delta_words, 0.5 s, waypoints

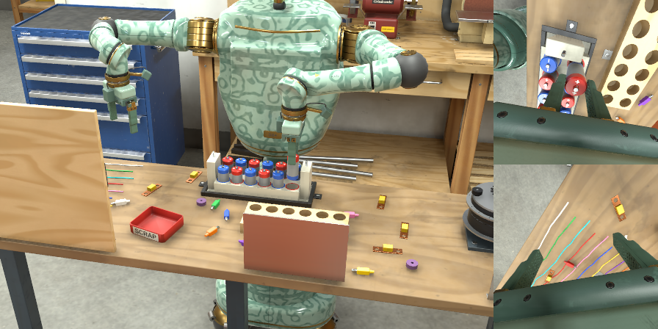R -370 739 1596, 0 100 0, 63 0 -77, 110. L 118 780 1446, 0 100 0, -22 0 -98, 31. Base. Camera 917, -1 49 87, 100 1 0

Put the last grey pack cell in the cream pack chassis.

R right 0 L down 16 tipaway 0 close 31 B500500500
